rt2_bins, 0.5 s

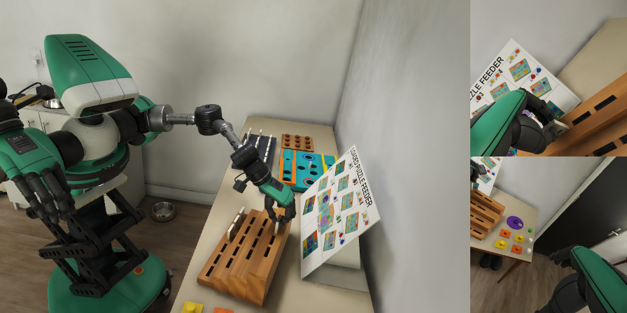R 438 -348 366, 0 0 -100, 100 0 0, 96, tips 15 -12 123, 21 106 124, 4 106 125, -13 107 122, -28 104 102. L 744 103 152, 5 11 -99, -98 -19 -7, 3, tips 15 -38 124, 24 -56 125, 7 -56 125, -10 -40 63, -21 -39 57. Base. Camera 972 -601 755, -42 77 -48, 86 51 7

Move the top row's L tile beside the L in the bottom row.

0 128 128 128 128 128 128 0 128 128 128 128 128 128 128 128 128 128 128 128 128 128 128 125 126 162 128 128 128 255 128 128 128 128 128 128 128 129 128 128 127 125 127 127 125 128 128 128
